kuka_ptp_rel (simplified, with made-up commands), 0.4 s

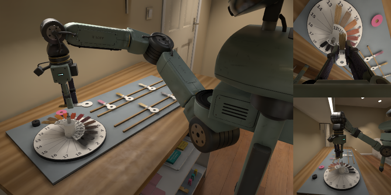R joints 34 117 -80 88 -62 105 16, 703 123 145, -6 -6 -100, 69 -72 1, 18. Torso joints 574. Base. Camera 120 564 518, 46 -76 -45, -85 -53 3

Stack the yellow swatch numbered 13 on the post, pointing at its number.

PTP_REL {A1 -11.23, A2 -0.49, A3 -3.26, A4 -8.69, A5 -2.14, A6 1.12, A7 -4.70}
GRIP(17.3)
